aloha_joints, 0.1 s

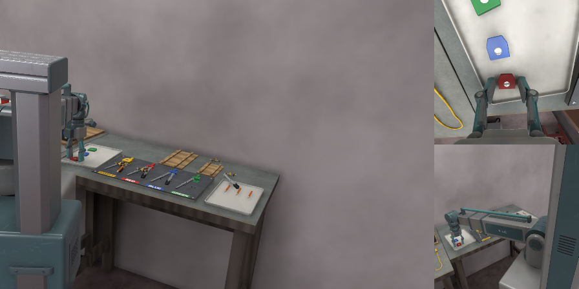R joints 1 84 82 82 0 -83 29, 670 -12 19, 0 0 -100, -50 -86 0, 46. Torso joints 606. Base. Camera -797 -334 607, 94 -16 -31, -12 -98 13
[0.019, 1.458, 0.082, 0.082, -0.002, -1.457, 0.508, 0.48, 0.606, 0.000, 0.000, 0.000]

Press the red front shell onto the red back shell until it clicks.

[0.019, 1.459, 0.082, 0.082, -0.002, -1.457, 0.508, 0.27, 0.606, 0.000, 0.000, 0.000]
